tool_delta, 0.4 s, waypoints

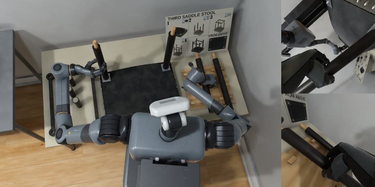R 396 1487 612, 0 100 -1, 99 0 17, 32, tips 17 22 123, 26 70 124, 6 71 124, -15 71 121. L -212 1241 628, 73 0 68, -68 -2 73, 31, tips 17 -23 123, 26 -70 124, 6 -70 125, -15 -71 121. Base. Camera 1550, 0 94 34, 100 0 0

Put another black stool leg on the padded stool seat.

R488502449514482487485t502522494i499487497m500493498r500497499 L501499499500500500501t500501500i500499500m500499500r500499500 B500500500
